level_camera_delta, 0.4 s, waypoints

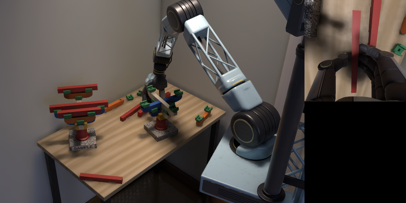R 23 1190 1756, -14 99 -6, -76 -7 65, 16, tips 0 -21 176, 30 17 178, 0 18 178, -30 18 178. Camera 1226, 1 56 83, 100 -1 0

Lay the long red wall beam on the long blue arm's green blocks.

R490410500500500500485t500522490i500488496m500489496r500488495
